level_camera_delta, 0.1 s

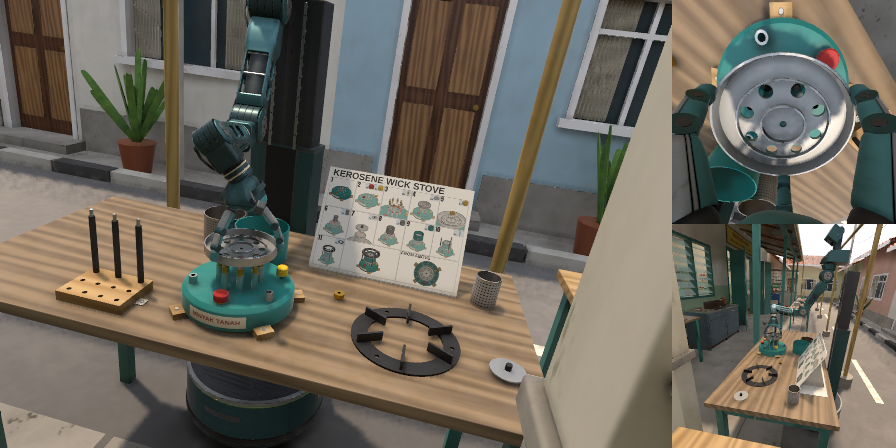R -165 439 938, -1 100 0, -100 -1 -2, 148, tips 0 -88 150, 75 43 151, -76 44 150. Base. Camera 595, 4 36 93, 99 -12 0

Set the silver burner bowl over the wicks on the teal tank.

R500501500500500500495t500528506i456474506m541475507 B500500500
